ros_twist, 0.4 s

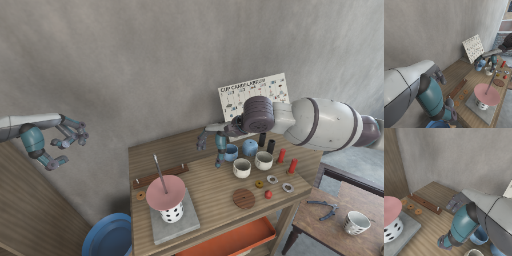R 749 -147 171, 3 34 -94, 100 -8 1, 88, tips 21 5 153, 33 113 155, 9 113 155. L 855 234 347, -30 -29 -91, -69 73 -1, 29, tips 24 -24 133, 24 -92 135, 9 -54 93. Camera 374 142 652, 69 -41 -59, -57 -81 -10

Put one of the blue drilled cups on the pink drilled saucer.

right_twist: {linear: {x: 0.053, y: -0.216, z: -0.058}, angular: {x: 0.03, y: 0.02, z: 0.26}}
right_gripper: {position: 0.088}
right_thumb: {thumb_x: 0.000, thumb_y: 0.004, thumb_z: 0.001}
right_index: {index_x: 0.000, index_y: 0.001, index_z: -0.001}
right_middle: {middle_x: 0.000, middle_y: -0.002, middle_z: 0.000}
left_twist: {linear: {x: 0.000, y: -0.001, z: 0.000}, angular: {x: 0.00, y: 0.00, z: 0.00}}
left_gripper: {position: 0.029}
left_thumb: {thumb_x: 0.000, thumb_y: 0.000, thumb_z: 0.000}
left_index: {index_x: 0.000, index_y: 0.000, index_z: 0.000}
left_middle: {middle_x: 0.000, middle_y: 0.000, middle_z: 0.000}
